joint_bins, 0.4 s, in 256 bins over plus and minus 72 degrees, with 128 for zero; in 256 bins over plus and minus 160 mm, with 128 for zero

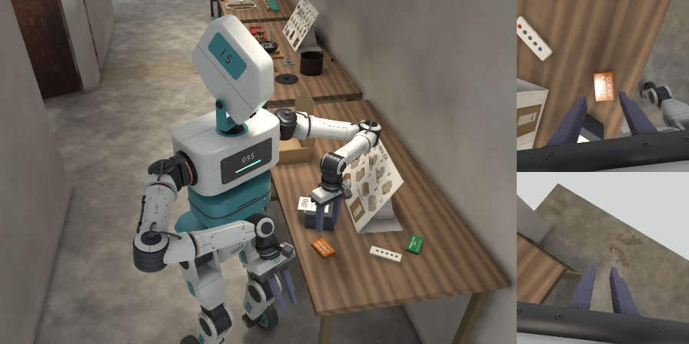R joints 93 40 -99 120 -116 77 -91, 481 -127 947, 42 4 -91, -7 -99 -7, 26. L joints 74 55 -73 133 -94 99 -108, 327 200 950, 0 0 -100, -9 -100 0, 61. Torso joints 386. Base. Camera 1073 -722 2039, -62 51 -60, 64 77 -1

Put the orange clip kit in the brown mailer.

128 128 128 128 128 128 128 52 121 130 123 129 118 122 120 183 128 128 128 128
